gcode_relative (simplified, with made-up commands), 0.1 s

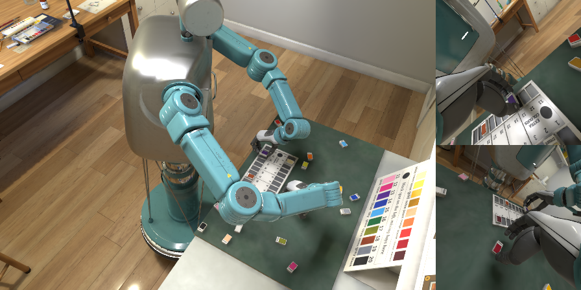R 432 -309 57, 0 0 -100, -46 89 0, 44, tips 15 17 125, 21 76 125, 4 76 125. L 354 -65 47, 0 0 -100, 87 -50 0, 27, tips 16 -26 125, 21 -69 125, 4 -69 125. Base. Camera 183 -962 1102, -1 66 -75, 100 2 1

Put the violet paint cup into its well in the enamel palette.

T1 G91 G1 X0.0 Y0.0 Z0.0 A0.0 B0.0 C0.0 S44.0
T2 G91 G1 X0.0 Y0.0 Z0.0 A0.0 B0.0 C0.0 S12.5
T2 M100 (thumb) 0.0 2.8 1.1
T2 M100 (index) 0.2 -1.7 0.2
T2 M100 (middle) 0.0 -1.2 0.6
